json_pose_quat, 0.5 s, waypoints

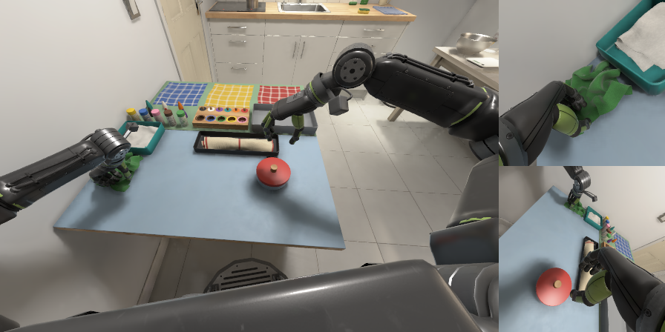R 433 -150 189, -1 0 -100, 41 91 0, 48, tips 15 15 125, 21 78 125, 4 79 125, -12 78 122, -28 81 109. L 492 397 16, -1 0 -100, -27 -96 0, 24, tips 15 -27 124, 21 -66 126, 5 -66 126, -12 -67 121, -28 -69 109. Base. Camera 95 -11 517, 60 -9 -79, -14 -99 0
{"right": {"position": [0.433, -0.150, 0.189], "rotation": [0.003, -0.210, -0.978, 0.002], "gripper": 0.048, "thumb": [0.015, 0.015, 0.125], "index": [0.021, 0.078, 0.125], "middle": [0.004, 0.079, 0.125], "ring": [-0.012, 0.078, 0.122], "little": [-0.028, 0.081, 0.109]}, "left": {"position": [0.492, 0.397, 0.016], "rotation": [0.001, 0.990, -0.139, -0.005], "gripper": 0.024, "thumb": [0.015, -0.027, 0.124], "index": [0.021, -0.066, 0.126], "middle": [0.005, -0.066, 0.126], "ring": [-0.012, -0.067, 0.121], "little": [-0.028, -0.069, 0.109]}, "base": [0.000, 0.000, 0.000]}

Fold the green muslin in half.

{"right": {"gripper": 0.049, "ring": [-0.012, 0.079, 0.122]}, "left": {"position": [0.492, 0.396, 0.012], "rotation": [0.004, 0.990, -0.140, -0.007], "gripper": 0.013, "thumb": [0.015, -0.031, 0.124], "index": [0.021, -0.058, 0.126], "middle": [0.004, -0.059, 0.125], "ring": [-0.013, -0.059, 0.122], "little": [-0.028, -0.063, 0.109]}}
